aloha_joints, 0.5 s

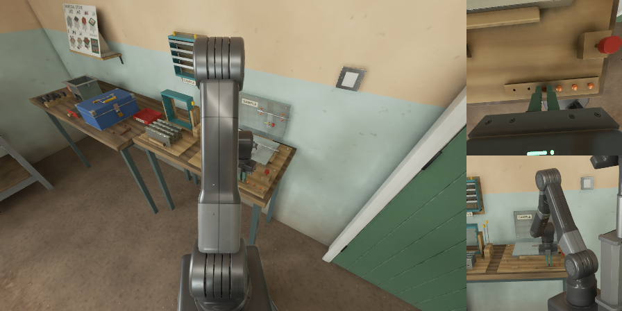R joints 8 44 101 0 35 31, 478 -128 25, 0 -1 -100, -63 -78 0, 9. Torso joints 482. Base. Camera -86 -11 698, 73 -10 -68, -13 -99 0
[0.144, 0.775, 1.757, -0.009, 0.606, 0.546, 0.09, 0.482, 0.000, 0.000, 0.000]

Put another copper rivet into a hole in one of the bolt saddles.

[0.155, 0.732, 1.648, -0.007, 0.758, 0.533, 0.00, 0.482, 0.000, 0.000, 0.000]
